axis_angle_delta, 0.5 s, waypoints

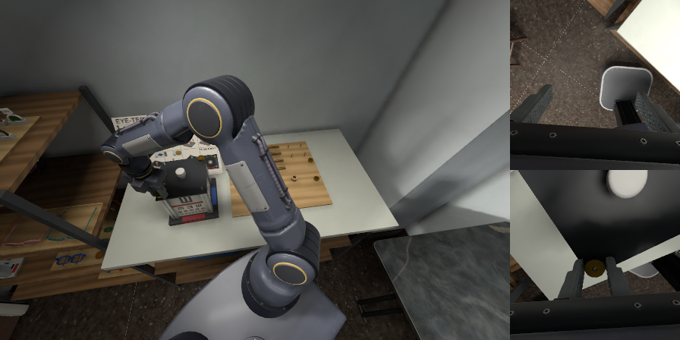R 494 -36 1042, 0 0 -100, -83 -56 0, 29. L 423 332 1174, 0 0 -100, 0 -100 0, 110. Base. Head -42 52. Camera 28 -49 1602, 46 -41 -79, -67 -74 0

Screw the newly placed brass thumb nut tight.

right position: 0.0 0.0 0.1; rotation: 0.00 0.00 1.00 60.4; gripper: 3.5
left position: 0.0 -0.1 0.0; rotation: 0.59 -0.78 -0.19 0.1
base: 0.0 0.0 0.0
